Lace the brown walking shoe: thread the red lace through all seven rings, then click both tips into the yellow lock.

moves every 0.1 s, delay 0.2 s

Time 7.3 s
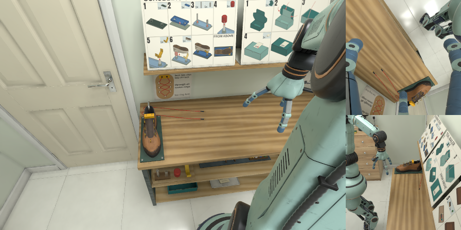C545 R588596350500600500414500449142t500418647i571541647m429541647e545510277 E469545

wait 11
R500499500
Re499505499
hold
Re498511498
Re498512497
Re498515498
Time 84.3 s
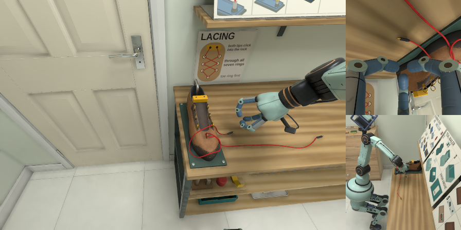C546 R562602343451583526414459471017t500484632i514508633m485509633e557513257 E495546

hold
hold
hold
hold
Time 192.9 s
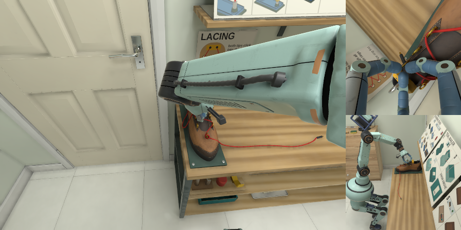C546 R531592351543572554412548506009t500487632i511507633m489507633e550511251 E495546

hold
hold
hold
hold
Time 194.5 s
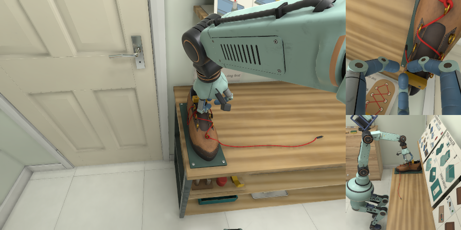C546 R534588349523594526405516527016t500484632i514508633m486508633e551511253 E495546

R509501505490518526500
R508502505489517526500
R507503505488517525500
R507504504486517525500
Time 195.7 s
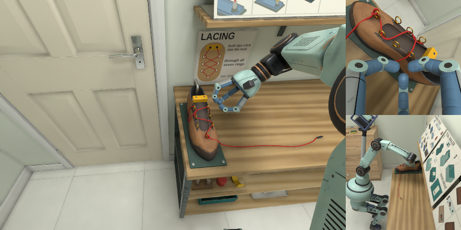C546 R541593352427568488467481593016t500484632i514508633m486508633e562525280 E495546

R502507500488508513500
R501504499493504507500
R500502500
hold
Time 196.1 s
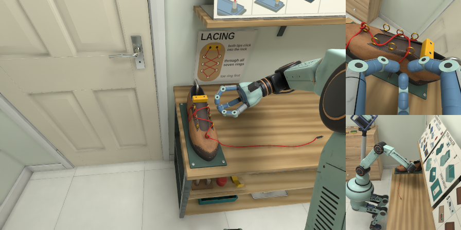C546 R541597352411543488487500599016t500484632i514508633m486508633e568531287 E495546

hold
hold
hold
R499501499499501500500
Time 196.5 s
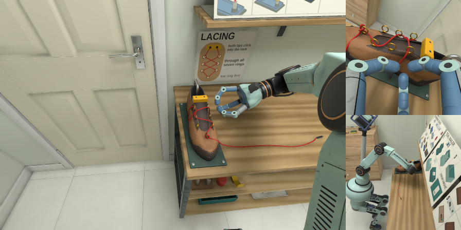C546 R541597352410541488488501599016t500484632i514508633m486508633e569532287 E495546

R494505498496503500500
R489510497492504499500
R488509497
R491506498497501499500
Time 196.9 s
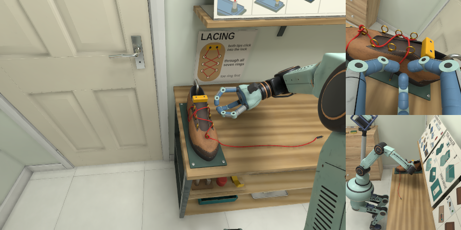C546 R540598352409541489490504599016t500484632i514508633m486508633e568532287 E495546

R495503499
R498501500500500500500
hold
hold
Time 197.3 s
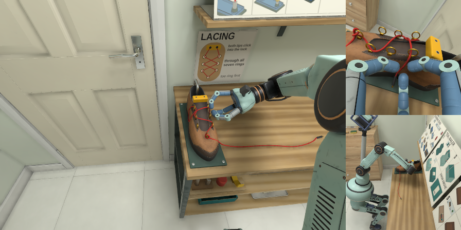C546 R536601351410542489492510599016t500484632i514508633m486508633e567531287 E495546

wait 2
R499501500
R497502499
R496502499
R496501500
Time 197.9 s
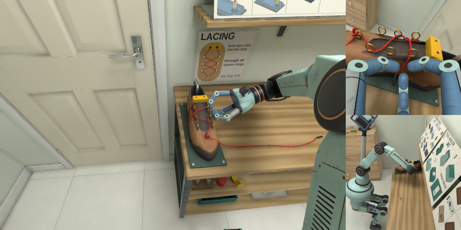C546 R536601351410541489492510599016t500484632i514508633m486508633e567531287 E495546

R496501500
R500500500
hold
hold
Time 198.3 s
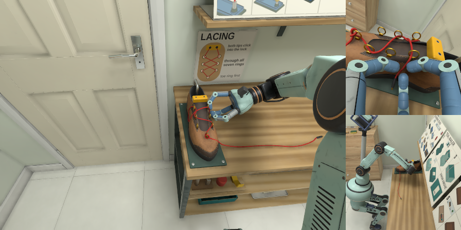C546 R535602351410541489492510599015t500484632i513507632m486508633e566531287 E495546

hold
hold
hold
Rt500505500i496498500m504497500
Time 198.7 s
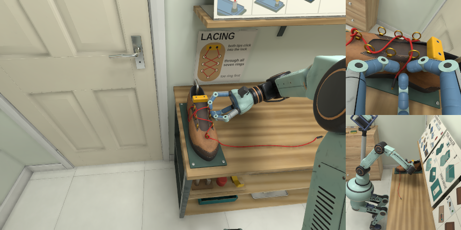C546 R535602351410541489492510599015t500484632i513508632m486508633e566531287 E495546

hold
Rt500505500i496498500m504497500
Rt500505500i496498500m505498500
Rt500504500i496498500m505498500
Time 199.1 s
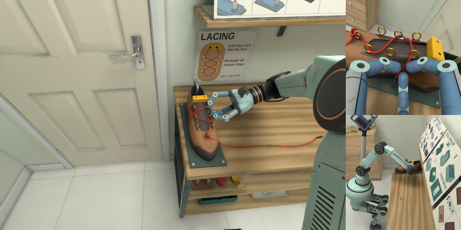C546 R535602351410541489492510599009t500488633i511506633m488506633e566531287 E495546

Rt500504500i496498500m505498500
Rt500505500i496497500m505497500
R499500500t500505500i495497500m505497499
Rt500506499i495497499m506496498
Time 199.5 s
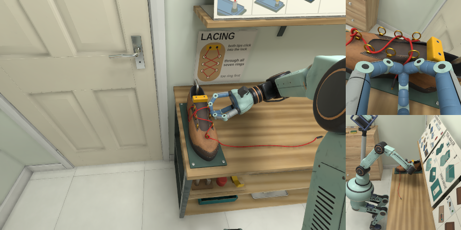C546 R535602351410541489492510599001t500492633i508505633m493504633e566531287 E495546

Rt500507498i493496498
Rt500504497i496497496m505497496
Rt500506495i492495494m508494493
Rt500508494i491494492m510493492
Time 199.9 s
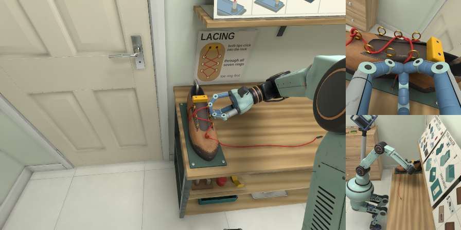C546 R535602351410541489492510599000t500494635i507504635m494504636e566531287 E495546

hold
Rt500507495i491494493m509494493
Ri492495494m508495494
R500499500m509494493
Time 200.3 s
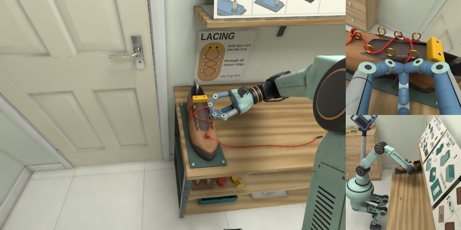C546 R535602351410541489492510599000t500494635i507504635m494504635e566531287 E495546

R503497501i491494493
R506494501t500508495
R510491501
R512488501
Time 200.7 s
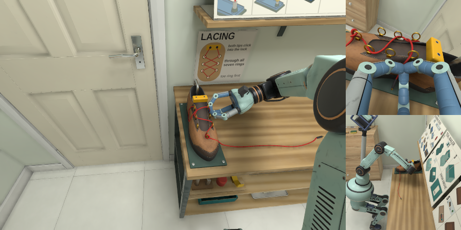C546 R536601351410541489492510599000t500494635i507504635m494504635e566531287 E495546

R514483501
R514480502
R512483502
R508487501
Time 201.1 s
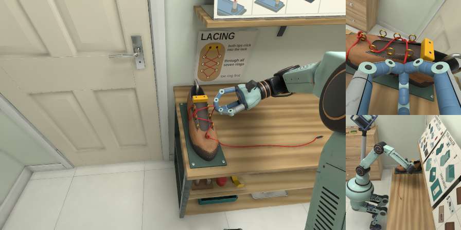C546 R541596352410541489492510599000t500495635i506504635m494504635e568530286 E495546

R504493500
hold
hold
hold
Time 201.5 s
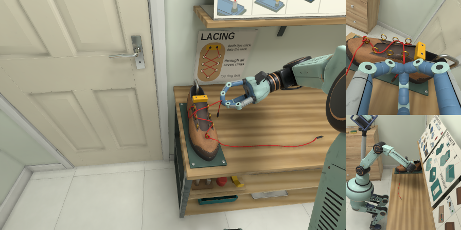C546 R544590352410542489492510599000t500495635i506504635m494504635e569530285 E495546

hold
hold
hold
hold
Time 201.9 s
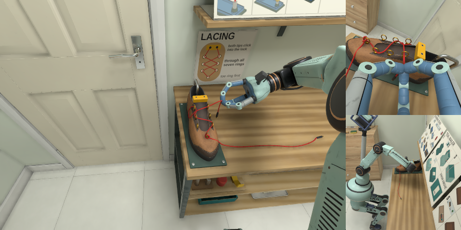C546 R544590352410541489492510599000t500495635i506504635m494504635e569530285 E495546

hold
R501500500500500499500
R504500501500500493500
R507499502501500486500
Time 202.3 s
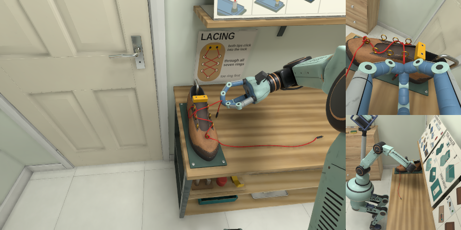C546 R544590352410541489492510599000t500495635i506504635m494504635e569530285 E495546

R509498502502499479500
R511498502502499474500
R512497503502500472500
R512498503502500472500
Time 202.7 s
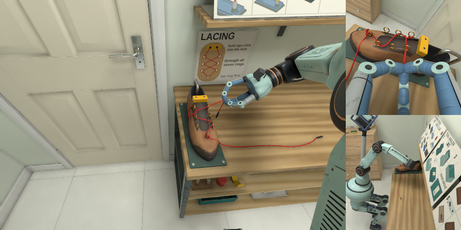C546 R547590353419558489493510599000t500495635i506504635m494504635e567527282 E495546

R512499503502500471500
R513499503502500471500
R514500504503500472500i491494493
R517503507505500473500
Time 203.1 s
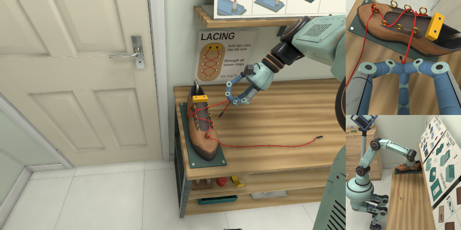C546 R554590354450586491497509600000t500495635i506504635m494504635e561523277 E495546

R522508513508500474500
R527514518512501478500
R532521525517501487500
R533526528519501496500
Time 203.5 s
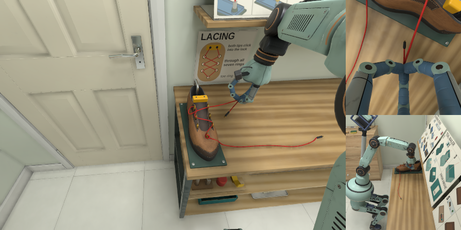C546 R563592358487599498499501600000t500495635i506504635m494504635e557520273 E495546

R522529522515501500500
R507530513510500500500
R494528505506500500500t500507495
R486525500m509493492
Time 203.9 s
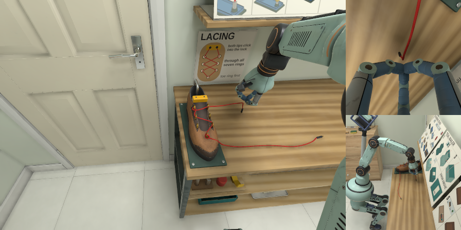C546 R575602369498598521500478598000t500495634i506504635m494504635e558520272 E495546

R482522498
R479520498t500501498i497498497m503497497
R478518498
R479515498t500503497i496497496m504497496
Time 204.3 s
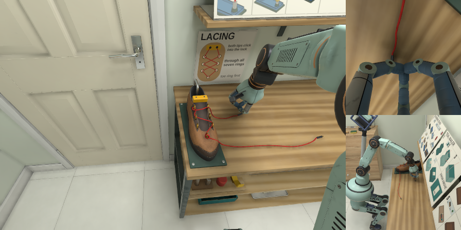C546 R570613370498596527500473596000t500495634i506504635m494505635e557520273 E495546

R483510498i495497496
R488506498i494497496m505496496
R494502499i494496496m505496496
hold
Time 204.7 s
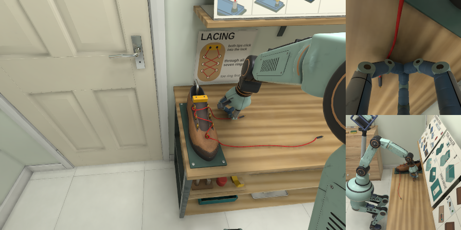C546 R561619370498596527500473596000t500494634i507504635m494504635e555521274 E495546

Ri495497496m505497496
R500500500
hold
Rt500503497
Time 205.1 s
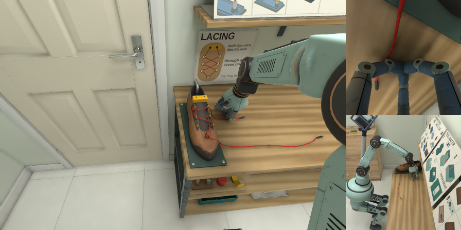C546 R560620369497596527500473596000t500494634i507504635m494504635e555521274 E495546

hold
hold
Rm505497496
Rt500502498i496499497m503498496
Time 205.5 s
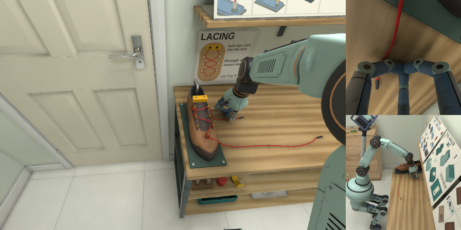C546 R560620369497596527500473596000t500493634i507504634m494504635e555521274 E495546

Rt500496499i502502498m498502498
Rt500490499i507505498m493505498
Rt500489500i508505499m492505499
Rt500493500
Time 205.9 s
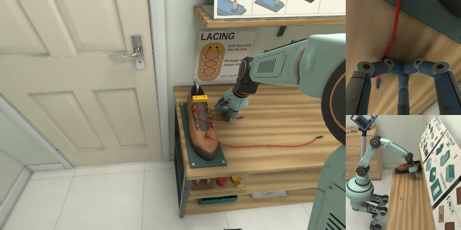C546 R560620369497596527500473596000t500493633i507504633m493505634e555521274 E495546

hold
hold
hold
Rm500499500
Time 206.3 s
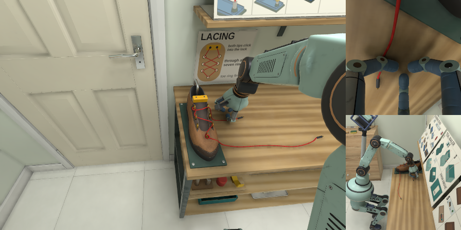C546 R560620369497596527500473596018t500483632i515509632m485509633e555521274 E495546

Rt500501500i500499500
hold
hold
hold
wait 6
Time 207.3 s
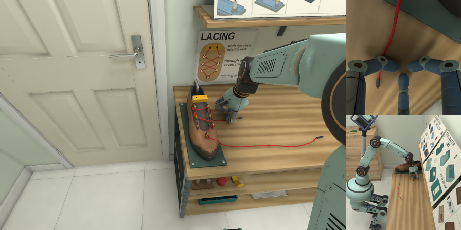C546 R560620369497596527500473596017t500483632i515508632m485509633e555521274 E495546

hold
hold
hold
hold
